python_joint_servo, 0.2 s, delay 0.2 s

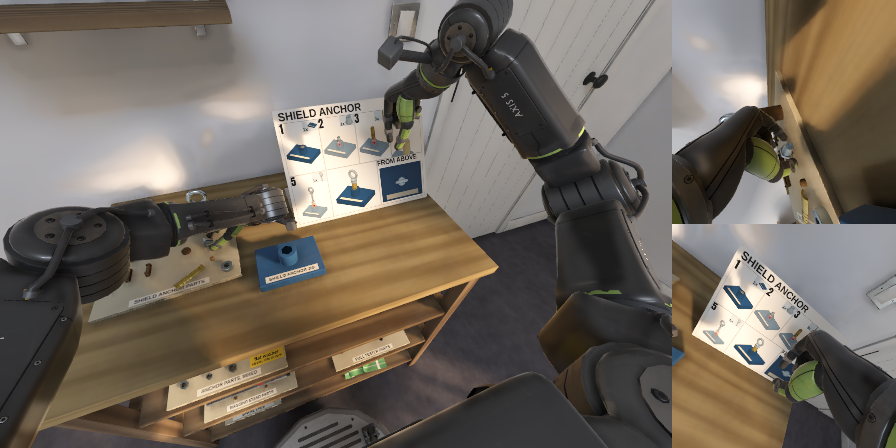R joints 82 54 -44 102 -113 101 -144, 512 -300 260, 0 0 -100, 100 0 0, 8, tips 15 30 124, 15 63 125, 6 44 75, -10 40 66, -21 39 60. L joints 90 -1 -118 61 52 -97 59, 594 132 24, -14 77 -62, -98 -18 0, 18, tips 15 -24 124, 15 -70 125, 6 -43 74, -10 -41 66, -22 -39 60. Torso joints 366. Base. Camera 100 -29 497, 66 -23 -71, -33 -94 0
right.servo_j([1.428, 0.939, -0.767, 1.786, -1.977, 1.770, -2.518])
right.gripper.move(0.008)
right.move_thumb(0.015, 0.030, 0.124)
right.move_index(0.015, 0.063, 0.125)
right.move_middle(0.006, 0.044, 0.075)
right.move_ring(-0.010, 0.040, 0.066)
right.move_little(-0.021, 0.039, 0.060)
left.servo_j([1.571, -0.021, -2.060, 1.059, 0.907, -1.699, 1.037])
left.gripper.move(0.018)
left.move_thumb(0.015, -0.024, 0.124)
left.move_index(0.015, -0.070, 0.125)
left.move_middle(0.006, -0.043, 0.074)
left.move_ring(-0.010, -0.041, 0.066)
left.move_little(-0.022, -0.039, 0.060)
torso.move(0.366)
base.move(0.000, 0.000, 0.000)

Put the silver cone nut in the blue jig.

right.servo_j([1.429, 0.938, -0.766, 1.785, -1.976, 1.770, -2.519])
right.move_middle(0.006, 0.044, 0.074)
right.move_ring(-0.010, 0.040, 0.067)
right.move_little(-0.021, 0.039, 0.059)
left.servo_j([1.567, -0.023, -2.062, 1.047, 0.905, -1.691, 1.030])
left.gripper.move(0.011)
left.move_thumb(0.015, -0.029, 0.124)
left.move_index(0.015, -0.065, 0.125)
left.move_ring(-0.010, -0.041, 0.065)
left.move_little(-0.021, -0.040, 0.060)
